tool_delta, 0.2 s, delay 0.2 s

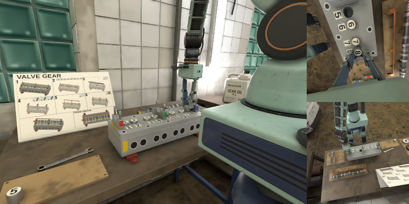R 168 199 713, 0 100 0, -56 0 83, 29. Base. Camera 1159, 1 27 96, 100 -2 0

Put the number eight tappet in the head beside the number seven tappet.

R500500510500500495493
